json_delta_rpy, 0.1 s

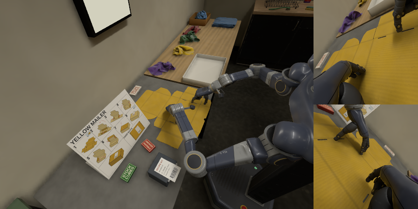R 500 -91 44, 12 5 -99, 86 49 13, 51, tips 15 2 125, 15 92 126, 6 43 74, -10 40 66, -22 39 60. L 595 89 14, 3 -3 -100, -72 70 -4, 96, tips 15 14 122, 21 -106 124, 4 -108 125, -13 -107 122, -28 -104 102. Base. Camera 250 651 834, 46 -52 -72, -80 -59 -8

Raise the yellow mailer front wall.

{"right": {"position": {"x": 10.4, "y": -3.2, "z": 0.9}, "rotation": {"roll": -0.8, "pitch": 1.7, "yaw": 0.6}, "grip": 0.54}, "left": {"grip": 0.95, "thumb": {"thumb_x": 0.7, "thumb_y": -1.0, "thumb_z": 0.1}}}
